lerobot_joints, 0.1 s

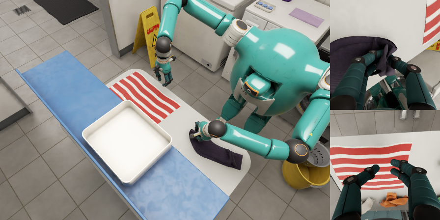R joints 111 101 -101 116 103 -77 -56, 393 -395 973, 0 0 -100, 1 100 0, 24, tips 0 -21 145, 12 20 147, -12 20 147. L joints 85 27 -65 81 -88 75 -49, 449 -89 872, -18 -38 -91, -40 -81 42, 0, tips 0 11 146, 12 -6 146, -12 -6 146. Torso joints 459. Base. Camera 929 112 1809, -41 -37 -83, -69 72 2
{"right_j1.pos": 111.5, "right_j2.pos": 101.3, "right_j3.pos": -101.4, "right_j4.pos": 116.0, "right_j5.pos": 102.9, "right_j6.pos": -76.7, "right_j7.pos": -55.5, "right_grip.pos": 19, "right_thumb_x.pos": 0.0, "right_thumb_y.pos": -21.1, "right_thumb_z.pos": 145.2, "right_index_x.pos": 11.5, "right_index_y.pos": 20.4, "right_index_z.pos": 146.9, "right_middle_x.pos": -11.5, "right_middle_y.pos": 19.9, "right_middle_z.pos": 146.8, "left_j1.pos": 84.7, "left_j2.pos": 26.8, "left_j3.pos": -64.5, "left_j4.pos": 81.4, "left_j5.pos": -88.0, "left_j6.pos": 75.2, "left_j7.pos": -48.9, "left_grip.pos": 0, "left_thumb_x.pos": 0.0, "left_thumb_y.pos": 11.2, "left_thumb_z.pos": 145.9, "left_index_x.pos": 11.5, "left_index_y.pos": -6.2, "left_index_z.pos": 145.7, "left_middle_x.pos": -11.5, "left_middle_y.pos": -5.5, "left_middle_z.pos": 146.2, "t1.pos": 459.4, "forward.pos": 0.0, "left.pos": 0.0, "turn_left.pos": 0.0}

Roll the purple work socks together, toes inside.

{"right_j1.pos": 111.5, "right_j2.pos": 101.3, "right_j3.pos": -101.4, "right_j4.pos": 116.0, "right_j5.pos": 102.8, "right_j6.pos": -76.7, "right_j7.pos": -55.5, "right_grip.pos": 19, "right_thumb_x.pos": 0.0, "right_thumb_y.pos": -21.4, "right_thumb_z.pos": 145.6, "right_index_x.pos": 11.5, "right_index_y.pos": 20.3, "right_index_z.pos": 147.0, "right_middle_x.pos": -11.5, "right_middle_y.pos": 20.1, "right_middle_z.pos": 146.9, "left_j1.pos": 80.3, "left_j2.pos": 29.3, "left_j3.pos": -60.9, "left_j4.pos": 81.5, "left_j5.pos": -84.3, "left_j6.pos": 72.5, "left_j7.pos": -53.1, "left_grip.pos": 0, "left_thumb_x.pos": 0.0, "left_thumb_y.pos": -22.2, "left_thumb_z.pos": 125.1, "left_index_x.pos": 11.5, "left_index_y.pos": 17.5, "left_index_z.pos": 132.5, "left_middle_x.pos": -11.5, "left_middle_y.pos": 19.1, "left_middle_z.pos": 132.4, "t1.pos": 459.4, "forward.pos": -0.1, "left.pos": -0.1, "turn_left.pos": 0.0}
